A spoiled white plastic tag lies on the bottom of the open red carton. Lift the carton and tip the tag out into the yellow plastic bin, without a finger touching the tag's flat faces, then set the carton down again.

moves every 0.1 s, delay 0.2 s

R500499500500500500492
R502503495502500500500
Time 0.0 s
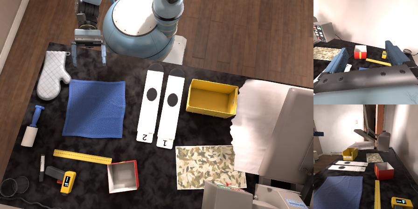C576 R440679331510507401404476488094e495594434

R506509486505501499483
R510516475508501498500
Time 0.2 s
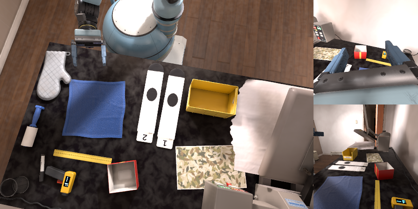C576 R441679330510508401404476488088e495594434

R514522467511501497489
R516525461513501496500
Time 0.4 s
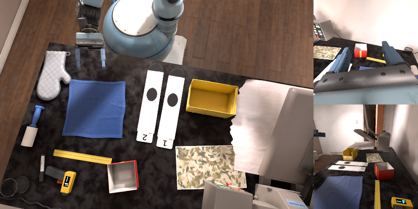C576 R443684323510515402403479487073e495594432

R518526459514502496491
R519526459515502497500
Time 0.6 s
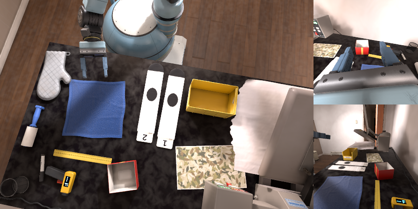C576 R446688317510522403403483486068e495595428

R520526459515502497492
R519526459515502497500
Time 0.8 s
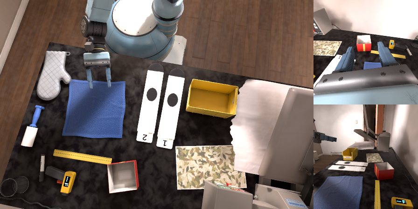C576 R450694308509533406402487486060e495596423

R519525460515502496491e494510474
R519524460514501496500e492512473
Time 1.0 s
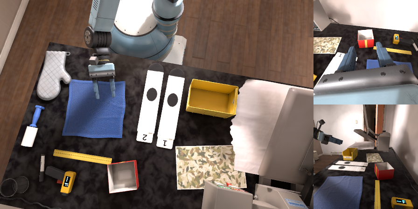C576 R454700299509543410401491486052e494598417

R519525460513501497491e493514470
R520525459511501498500
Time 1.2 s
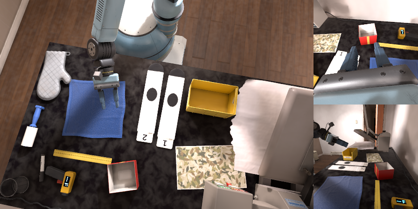C576 R458706290509552415401495486043e493601412

R519524459508501498500
R518524459505501499500
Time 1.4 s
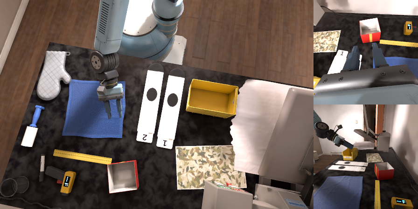C576 R463712281510559420401498486034e491604405

R518524458
R518524458
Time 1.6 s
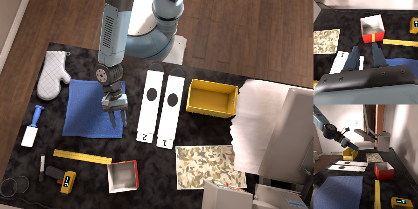C576 R467717272510562422401500487034e491608397

R516525459
R515526459e496527464
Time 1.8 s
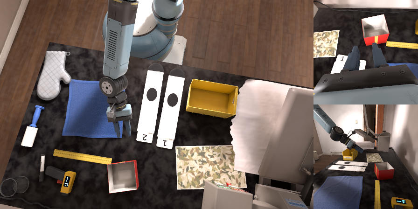C576 R471722263510562422401500487034e490613389

R514527459
R511526463
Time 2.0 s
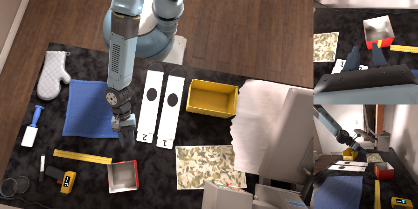C576 R474728254510562422401500487034e490619381

R509524468
R505519476
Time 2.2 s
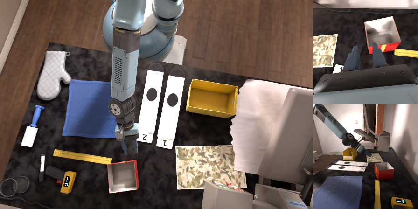C576 R477736244510562422401500487034e489625374

R503514483
R501507491
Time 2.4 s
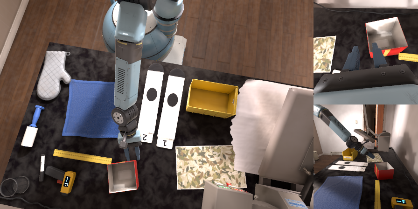C576 R478740239510562422401500487034e489630369

R500502496
hold
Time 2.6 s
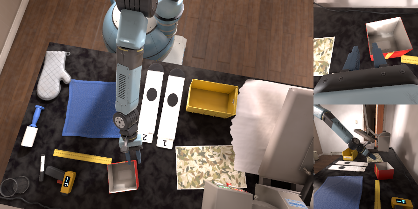C576 R478741238510562422401500487034e490632366

hold
hold
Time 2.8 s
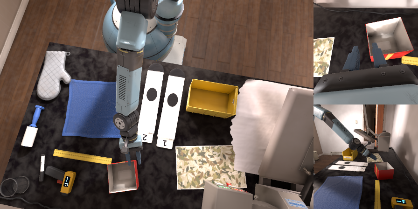C576 R478741238510562422401499487034e490633366

hold
hold
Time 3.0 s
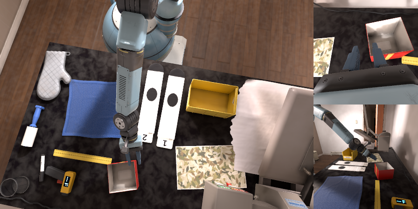C576 R478741238510562422401499487034e490633366

R499498501
hold
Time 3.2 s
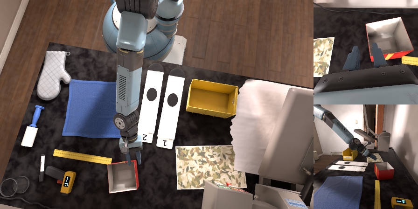C576 R478741238510562422401499487034e490633366

R500498500
hold
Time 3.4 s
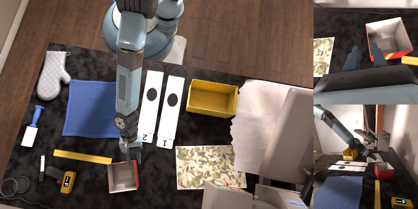C576 R478741238510562422401499487034e490632366

hold
R499507492500500500495
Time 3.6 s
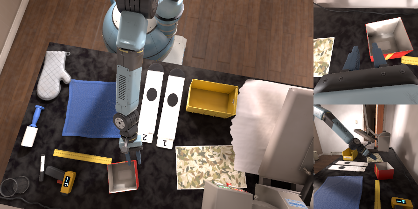C576 R478741238510562422401499487034e490632366

R499516483
R499525475
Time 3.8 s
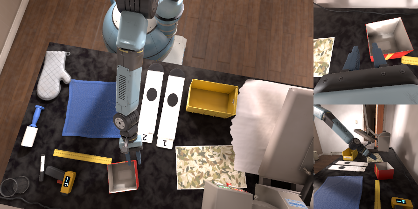C576 R478742237510562422401499487034e489634365

R500528473500501500495
R501529476
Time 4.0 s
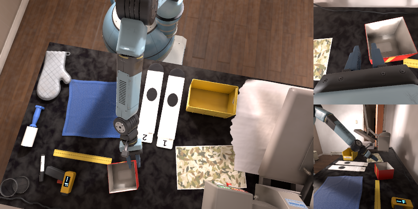C576 R478747232510562422401499487029e489639361

R502524480500500500495
R501518486
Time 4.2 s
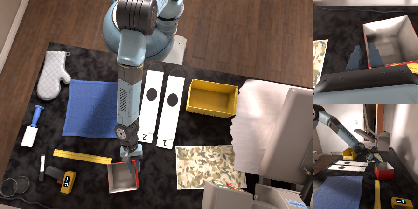C576 R478754226509562422401500488024e488646356

R501512491500500500495
R501504495
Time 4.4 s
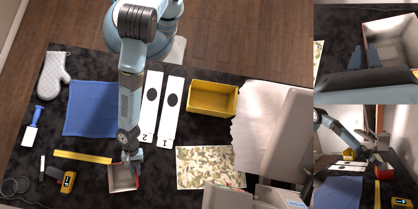C576 R478759223509562422401500488019e488651353

R499501498500500500496
hold
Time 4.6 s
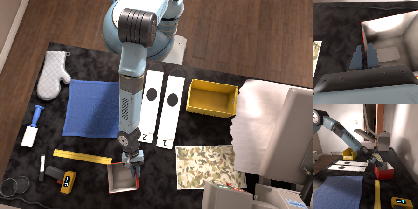C576 R479760222509562422401500488014e488653352

R499499501500500500497
hold
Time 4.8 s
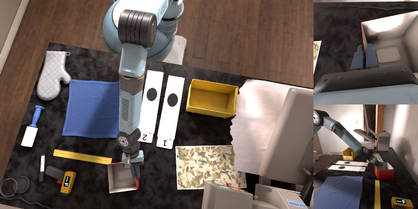C576 R479760222509562422401500488010e488653352

R500498500
hold
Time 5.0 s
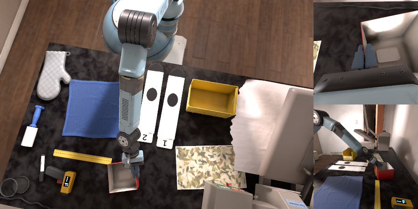C576 R479760222509562422401500488007e488653352

R500499500499500500497
hold
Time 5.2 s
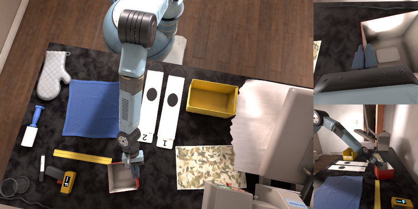C576 R479760222509562422401500488007e488653352

R500499500500500500500
hold
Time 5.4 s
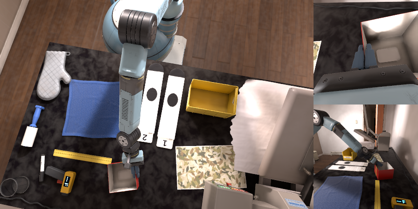C576 R479760222509562422401500488007e488653352

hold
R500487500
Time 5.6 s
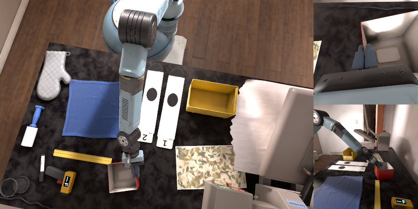C576 R479760222509562422401500488007e488653352

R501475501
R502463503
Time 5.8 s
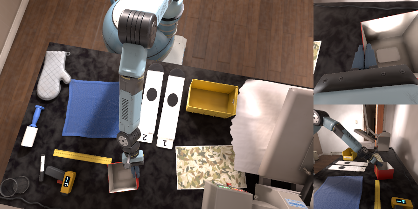C576 R479759222510562422401500488007e488652352

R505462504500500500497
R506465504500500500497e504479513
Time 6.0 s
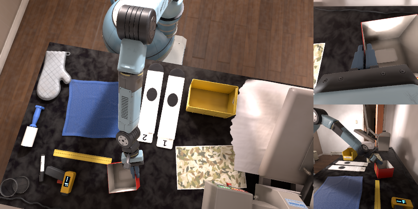C576 R479752222509562422401500488012e487648355

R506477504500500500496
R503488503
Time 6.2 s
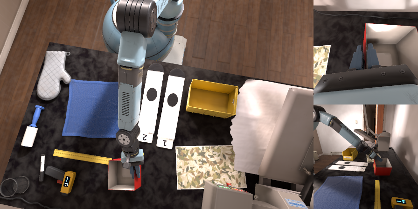C576 R481744223510562422401500488016e488643358

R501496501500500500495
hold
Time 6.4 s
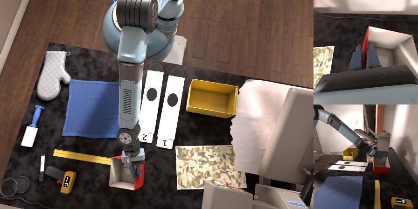C576 R481741224509562422401500488017e489641360

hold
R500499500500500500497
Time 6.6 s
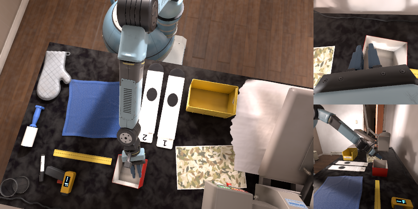C576 R481741224509562422401500488012e489641359

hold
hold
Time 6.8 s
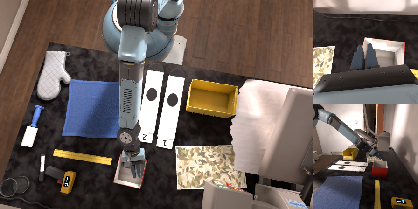C576 R481741224509562422401500488012e489641359

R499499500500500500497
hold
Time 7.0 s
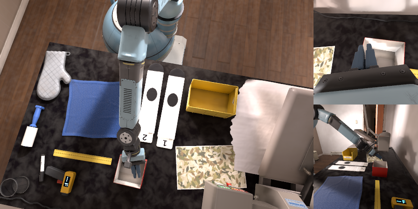C576 R481741224509562422401500488007e489641359

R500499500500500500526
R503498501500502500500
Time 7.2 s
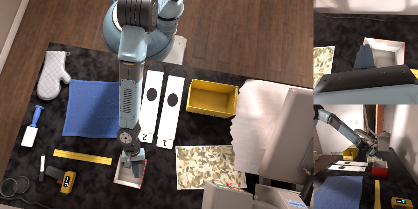C576 R481741224509562422401500488000e489641359

R507499504500505500500
R510501507500508500500
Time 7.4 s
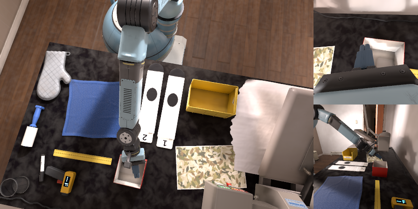C576 R482741224509562422401500489002e489641360

R512504509500510500500
R513506508500511500500
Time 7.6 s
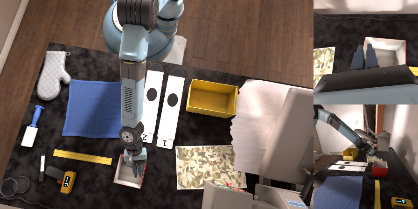C576 R483742225504562422400500495020e492639360

R509511507500512500500
R507515505500514500500
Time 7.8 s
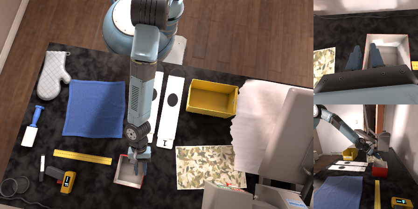C576 R487743227498562422400500502026e506638358

R505519499500513501500
R500523493500511501500
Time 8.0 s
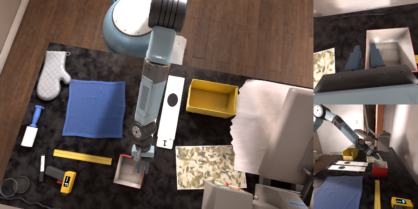C576 R488747228491562422401501512026e519639356

R496525489
R497522487500502500495
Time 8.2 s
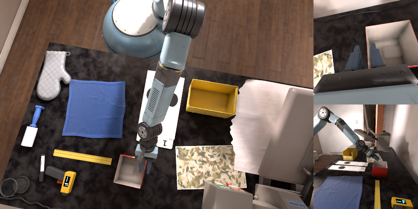C576 R488752227484562423402500520026e528645352

R496517490
R499512492
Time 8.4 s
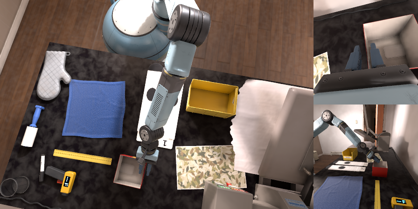C576 R487757224483562424402500522026e529650349

R499505496500500500495
R499500499
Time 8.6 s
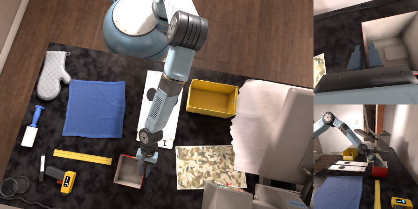C576 R487760223483562424402500522021e529653347

R500499501500500500495
hold
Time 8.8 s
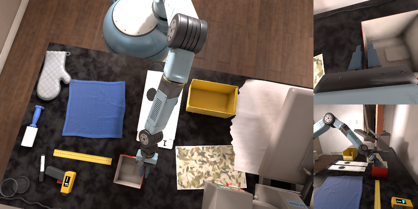C576 R487760222483562424402500522016e529653347

R500499500500500500497
hold
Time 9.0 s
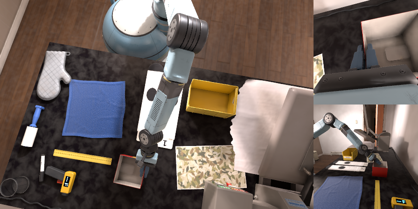C576 R487761222483562424402500522011e529653347

R500499500500500500497
hold
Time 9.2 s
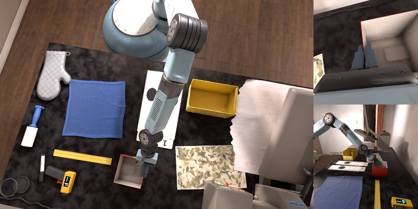C576 R487761222483562424402500522008e529653347

hold
R500497500
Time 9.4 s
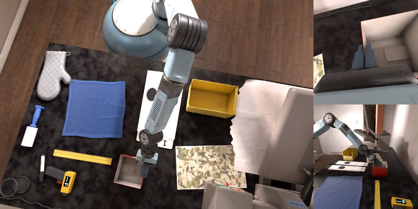C576 R487761222483562424402500522007e529653347

R500487500
R500475501
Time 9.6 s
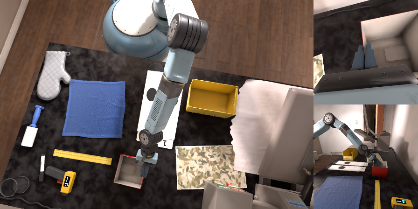C576 R487760222483562424402500522007e529653347

R502464503
R504461505
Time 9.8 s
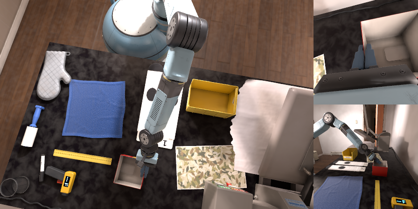C576 R487756222483562424402500522007e527650349

R505466505
R505477504
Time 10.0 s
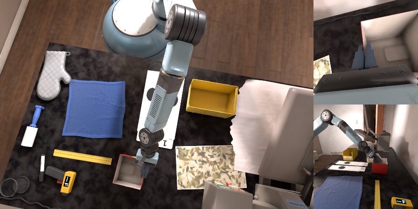C576 R488747223483562424402500522007e525644353

R503489503
hold
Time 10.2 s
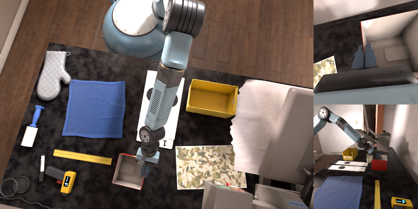C576 R490743224483562424402500522007e525640355

R500499500
hold
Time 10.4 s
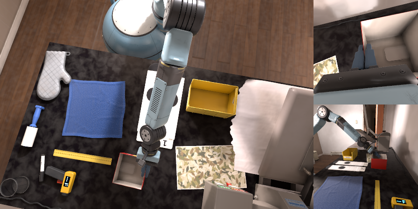C576 R490742225483562424402500522007e525639356

R501497501
R507489506500500498500
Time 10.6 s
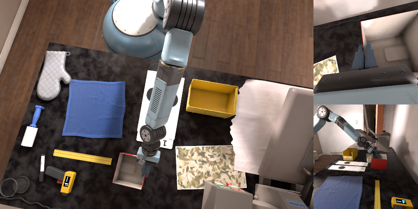C576 R490742225483562424402500522007e525640356

R516480512501500494500
R526474520502499491500
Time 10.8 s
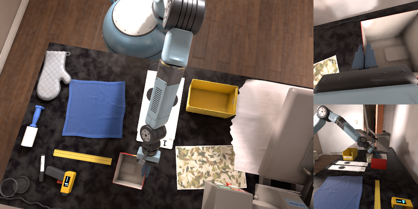C576 R491740226484563424402501522007e524638357

R535472527503499488500
R540469531503499486500
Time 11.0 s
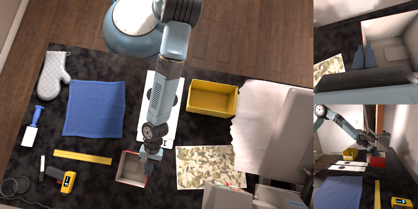C576 R496735230488564424403507522007e519632362

R540468531504498486500
R540468531504498486500
